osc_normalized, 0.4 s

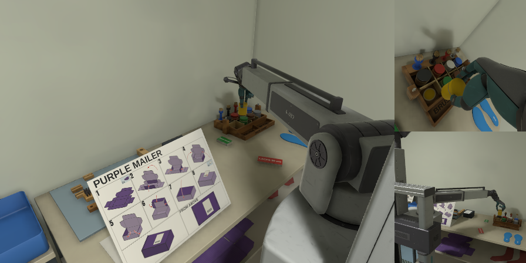R 718 -546 177, 0 0 -100, 41 -91 0, 40, tips 14 17 122, 23 72 123, 6 72 123, -8 28 64, -17 31 56. Base. Camera -48 503 675, 65 -60 -46, -69 -73 -2

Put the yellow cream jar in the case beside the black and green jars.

[0.141, 0.067, -0.158, -0.005, -0.008, 0.304, 0.46, 0.000, 0.000, 0.000, 0.000, 0.000, 0.000, 0.000, 0.000, 0.000, 0.000, 0.000, 0.000, 0.000, 0.000, 0.000, 0.000, 0.000, 0.000]
